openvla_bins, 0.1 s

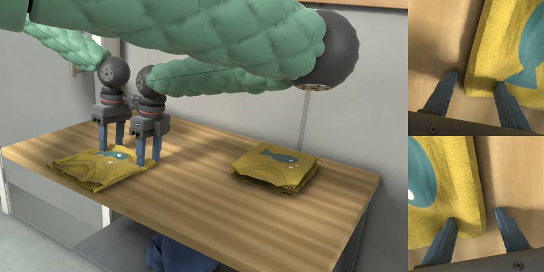R -150 62 1027, -11 95 28, 55 -18 81, 50. L -268 25 1103, -11 95 29, -55 19 -81, 50. Base. Camera 1283, 5 -93 -37

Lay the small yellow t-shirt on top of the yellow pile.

128 128 127 128 128 128 110 128 128 128 127 128 128 109 128 128 128
